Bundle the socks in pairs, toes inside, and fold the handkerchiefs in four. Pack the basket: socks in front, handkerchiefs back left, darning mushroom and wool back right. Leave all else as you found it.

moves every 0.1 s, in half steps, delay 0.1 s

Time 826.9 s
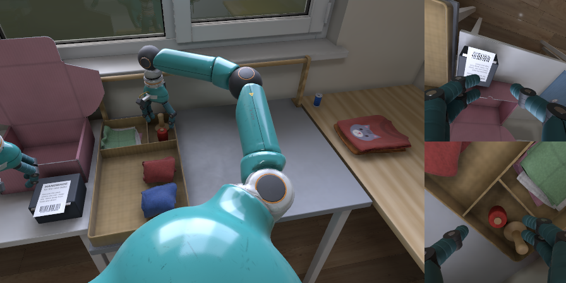C541 R449650451500600500413500549077t500452646i512546647m488546647e518600424 L384621354478594526411491456042t500530645i512471646m488471647e356587280

R501472482500476500500m500501500
R501472480500474500500
R503472480500474500500
R503472480500476500500
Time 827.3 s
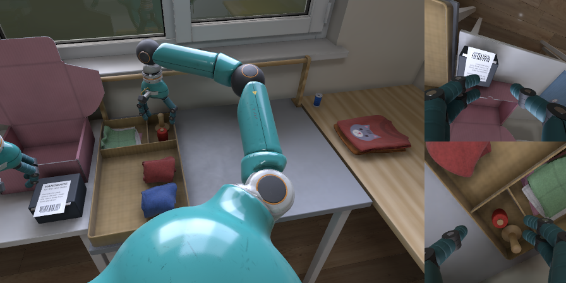C541 R450644447500600500405499531079t500452646i512547647m488547647e520597423 L384621354478594526411491456042t500530645i512471646m488471647e356587280

R501476484498480498500e498502500
R502484488498486498500e498500500
R501492494500492500500e500498500
hold
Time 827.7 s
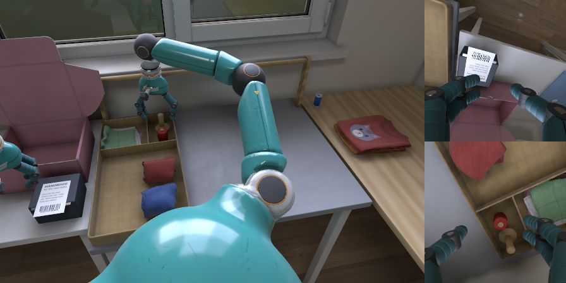C541 R450639443500600500401500516079t500452646i512547647m488547647e520596423 L384621354478594526411491456042t500530645i512471646m488471647e356587280

hold
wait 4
R498500500
hold
hold
